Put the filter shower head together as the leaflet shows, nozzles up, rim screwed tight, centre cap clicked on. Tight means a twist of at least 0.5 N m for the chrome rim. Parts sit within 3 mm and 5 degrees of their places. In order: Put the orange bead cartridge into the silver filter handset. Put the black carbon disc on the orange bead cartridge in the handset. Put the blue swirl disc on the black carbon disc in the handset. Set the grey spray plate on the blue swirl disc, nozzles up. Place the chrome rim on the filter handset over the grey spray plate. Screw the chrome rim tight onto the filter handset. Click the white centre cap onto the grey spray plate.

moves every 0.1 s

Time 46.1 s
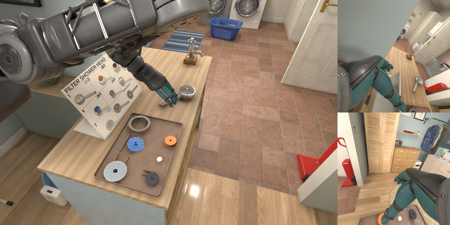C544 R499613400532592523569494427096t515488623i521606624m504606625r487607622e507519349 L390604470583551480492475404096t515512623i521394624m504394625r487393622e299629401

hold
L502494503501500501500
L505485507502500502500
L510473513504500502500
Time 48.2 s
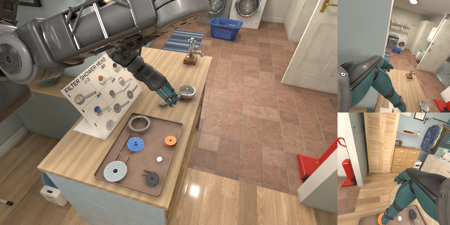C544 R499614400532592523569494427096t515488623i521606624m504606625r487607622e507520349 L409549496572569497497500400096t515512623i521394624m504394625r487393622e320589458

B501500495
B502500488
B503500479
B504500471
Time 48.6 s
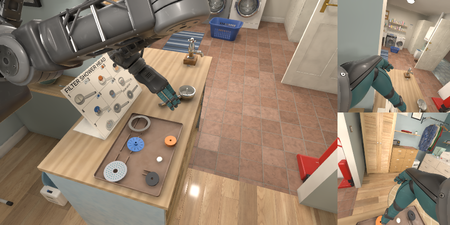C544 R501614395533592522565494424096t515488623i521606624m504606625r487607622e506520345 L416549495572569494492500400096t515512623i521394624m504394625r487393622e323589460

B506500463
B507501456
B508501449
B510501442
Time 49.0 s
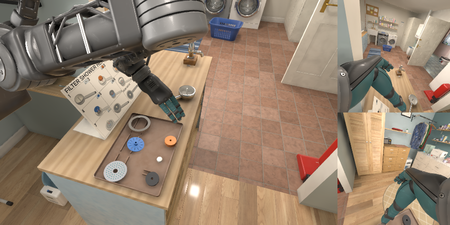C544 R505614382536592518556495417096t515488623i521606624m504606625r487607622e504519330 L432549491570570486480500402096t515512623i521394624m504394625r487393622e337589468

B511502436
B512503432
B512503428
B513504424
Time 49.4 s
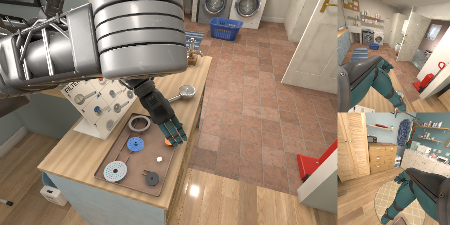C544 R508613356539592509535495407096t515488623i521606624m504606625r487607622e496519308 L462549478565569470458500409096t515512623i521394624m504394625r487393622e361589477

B513505420
B513506418
B513507417
B513508417
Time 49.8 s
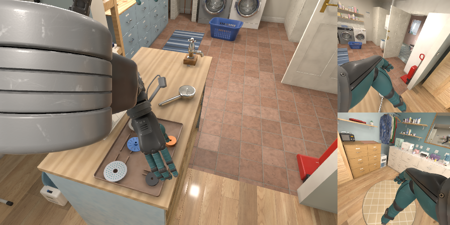C544 R502614328540592499511495401096t515488623i521606624m504606625r487607622e480519286 L488549459556570455437500422096t515512623i521394624m504394625r487393622e390589482

B513509418
B512510419
B510510421
B509509424
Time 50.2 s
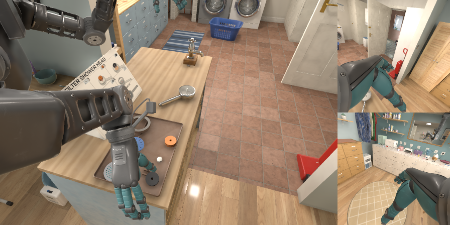C544 R489614305538592490487495401096t515488623i521606624m504606625r487607622e457519269 L507549435543570443420500440096t515512623i521394624m504394625r487393622e418589481

B508509428
B507510433
B506509438
B505508444
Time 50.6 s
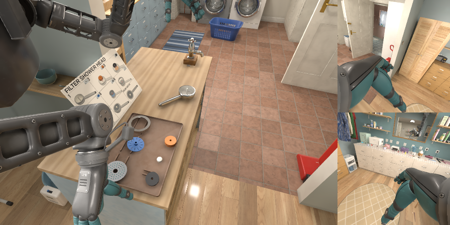C544 R473613288536592482467495406096t515488623i521606624m504606625r487607622e434519259 L516549412531570435410500457096t515512623i521394624m504394625r487393622e439589475

B504507450
B503506457
B502505465
B502504473
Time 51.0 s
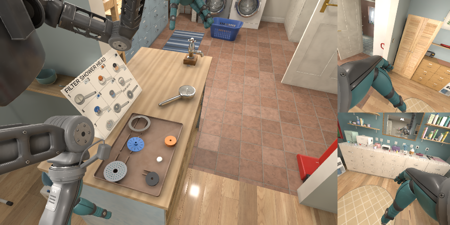C544 R461614280533592478456494410096t515488623i521606624m504606625r487607622e417519255 L519549398523570432405500468096t515512623i521394624m504394625r487393622e451589469

B501503481
B500502489
B501502494
B504509489
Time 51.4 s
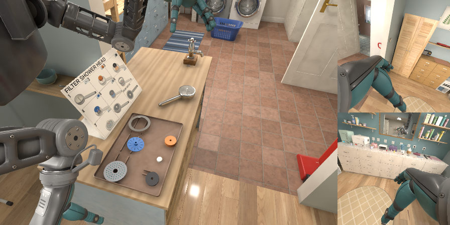C544 R458614278532592477453494412096t515488623i521606624m504606625r487607622e412520255 L520549394521569431404500471096t515512623i521394624m504394625r487393622e455589467

B507521477
B511534463
B514546451
B514554442
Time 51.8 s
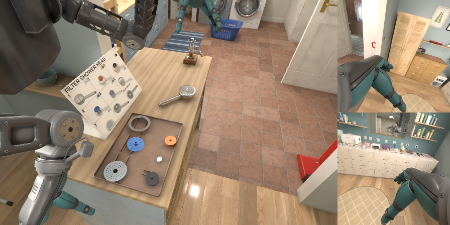C544 R449613285529592473443494418096t515488623i521606624m504606625r487607622e402519265 L524549393512569429401500483096t515512623i521394624m504394625r487393622e467589472

B513559437
B511561435
B507560437
B504555443
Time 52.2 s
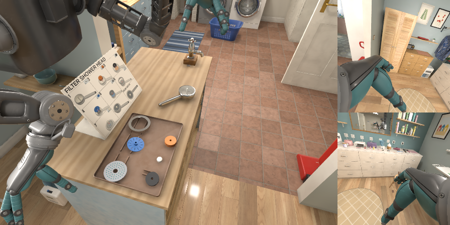C544 R432614301524592468428495431096t515488623i521606624m504606625r487607622e383519289 L527549392498570428400500502096t515512623i521394624m504394625r487393622e486589480

B502546452
B499535462
B498523475
B500510489
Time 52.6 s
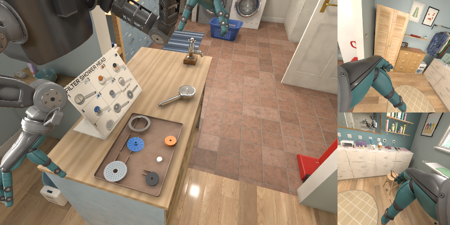C544 R423614310520592466422494438096t515488623i521606624m504606625r487607622e371520307 L526549391491570429401500512096t515512623i521394624m504394625r487393622e496589484

hold
hold
hold
hold
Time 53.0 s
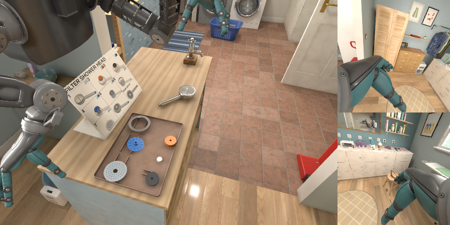C544 R423614310520592466422494438096t515488623i521606624m504606625r487607622e371520307 L526549391491569429401500512096t515512623i521394624m504394625r487393622e496589483

hold
hold
R500502500 L500502500
R500508500e500508500 L500508500e500508500
R500517500e500517500 L500517500e500517500
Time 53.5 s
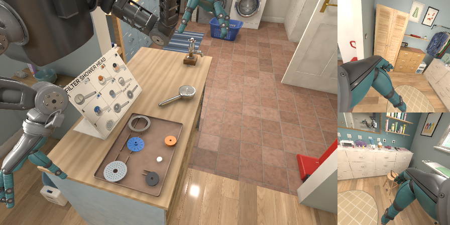C544 R423616310520592466421494438096t515488623i521606624m504606625r487607622e372521307 L526552391491569429401500512096t515512623i521394624m504394625r487393622e496590484

R500522500e500522500 L500522500e500522500
R500522500e501522500 L500522500e500522500
R500519500e499520501 L500519500e501520499
R500511500e498513501 L500511500e501512499
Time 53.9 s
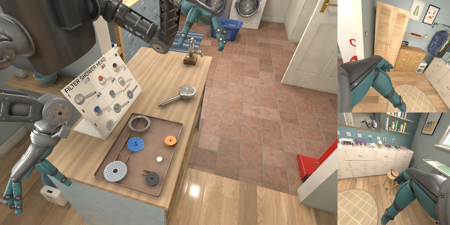C544 R423625310520592466422494438096t515488623i521606624m504606625r487607622e372530307 L526561391491569429401500512096t515512623i521394624m504394625r487393622e496600484

R500503500 L500503500
hold
hold
hold
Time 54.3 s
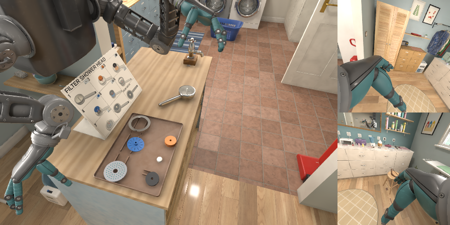C544 R423625310520592466422494438096t515488623i521606624m504606625r487607622e371531307 L526561391491569429401500512096t515512623i521394624m504394625r487393622e496601484

hold
Lm500501500
Li498500500m500515500r500508501
Li496500500m500547485r500538496
Li495500500m501554465r502562471
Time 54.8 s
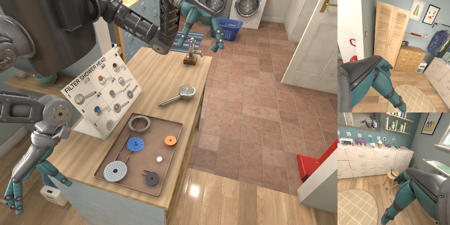C544 R423625310520592466422494438096t515488623i521606624m504606625r487607622e371531307 L526561391491569429401500512085t515512623i518395624m504429617r487421621e496601484

Lm502540454r502552451
Li498500500m502516466r503524452
hold
Lm501501495
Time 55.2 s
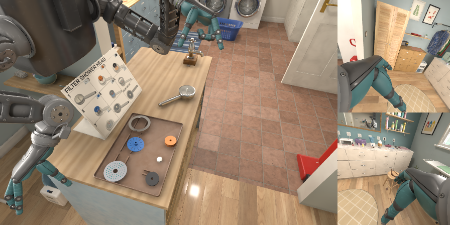C544 R423625310520592466422494438096t515488623i521606624m504606625r487607622e371531307 L526561391491569429401500512072t515512623i515395624m506456576r490460569e496601484

hold
L499505500501502499500t500489501i500511501r500500499
L498515501502505498500
L496528503504509496500t500486501i500513501
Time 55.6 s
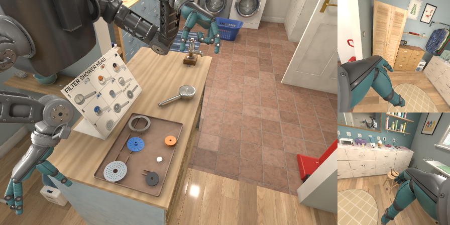C544 R423625310520592466422494438096t515488623i521606624m504606625r487607622e371531307 L525565391489571431402502518056t515502624i515405625m507456575r490460566e495602485

L494539504506513494500t500489501i500511501m500500498r500500499
L493546504507515492500t500495500i500504500m500500499r500501500
L493548504507515492500t500487500i500513500m500500499r500500499
L493548504507515493500t500501500i500499500m500500501r500500501
